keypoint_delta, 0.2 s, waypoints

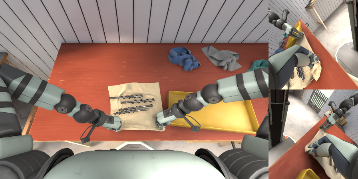R 130 622 130, 1 97 -23, -100 0 -3, 0, tips 11 37 105, 18 45 106, 4 43 106, -11 38 102. L -90 637 120, 0 99 -11, -100 -1 -7, 0, tips 12 -41 104, 20 -46 107, 3 -40 106, -11 -38 102. Base. Head 0 62. Camera 1515, 0 88 47, 100 0 0

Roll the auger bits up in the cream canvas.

R502510494500500500500500500t508541473i497473485m500486491r500500500 L499503502494498492502498492t506464474i495529484m502515491r500501500 B500500500 E501499
